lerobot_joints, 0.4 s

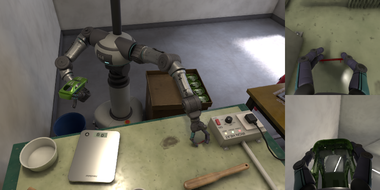R joints 68 11 72 82 111 -89 34, 424 15 813, 70 18 69, -25 97 0, 64, tips 0 -38 96, 8 37 97, -8 38 97. L joints 143 58 -25 51 -34 -27 96, 299 660 773, 35 56 -75, 76 -64 -12, 33, tips 0 22 96, 8 -22 97, -8 -22 96. Torso joints 104. Camera 819 663 1491, -62 -35 -70, -52 85 3
{"right_j1.pos": 68.4, "right_j2.pos": 11.3, "right_j3.pos": 72.4, "right_j4.pos": 82.5, "right_j5.pos": 110.7, "right_j6.pos": -88.9, "right_j7.pos": 34.4, "right_grip.pos": 77, "right_thumb_x.pos": 0.0, "right_thumb_y.pos": -37.7, "right_thumb_z.pos": 96.2, "right_index_x.pos": 7.6, "right_index_y.pos": 36.8, "right_index_z.pos": 96.9, "right_middle_x.pos": -7.6, "right_middle_y.pos": 38.5, "right_middle_z.pos": 96.8, "left_j1.pos": 142.6, "left_j2.pos": 57.8, "left_j3.pos": -25.5, "left_j4.pos": 51.0, "left_j5.pos": -33.7, "left_j6.pos": -26.8, "left_j7.pos": 95.6, "left_grip.pos": 39, "left_thumb_x.pos": 0.0, "left_thumb_y.pos": 22.1, "left_thumb_z.pos": 95.9, "left_index_x.pos": 7.6, "left_index_y.pos": -21.9, "left_index_z.pos": 96.7, "left_middle_x.pos": -7.6, "left_middle_y.pos": -21.9, "left_middle_z.pos": 96.5, "t1.pos": 104.1}

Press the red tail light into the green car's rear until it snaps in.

{"right_j1.pos": 68.4, "right_j2.pos": 11.4, "right_j3.pos": 72.5, "right_j4.pos": 82.8, "right_j5.pos": 110.9, "right_j6.pos": -88.8, "right_j7.pos": 34.2, "right_grip.pos": 59, "right_thumb_x.pos": 0.0, "right_thumb_y.pos": 0.2, "right_thumb_z.pos": 88.1, "right_index_x.pos": 7.6, "right_index_y.pos": 9.6, "right_index_z.pos": 93.1, "right_middle_x.pos": -7.6, "right_middle_y.pos": 5.4, "right_middle_z.pos": 93.7, "left_j1.pos": 157.3, "left_j2.pos": 54.3, "left_j3.pos": -37.5, "left_j4.pos": 66.2, "left_j5.pos": -35.4, "left_j6.pos": -23.9, "left_j7.pos": 94.1, "left_grip.pos": 37, "left_thumb_x.pos": 0.0, "left_thumb_y.pos": 21.1, "left_thumb_z.pos": 95.9, "left_index_x.pos": 7.6, "left_index_y.pos": -20.9, "left_index_z.pos": 96.7, "left_middle_x.pos": -7.6, "left_middle_y.pos": -20.9, "left_middle_z.pos": 96.5, "t1.pos": 104.1}
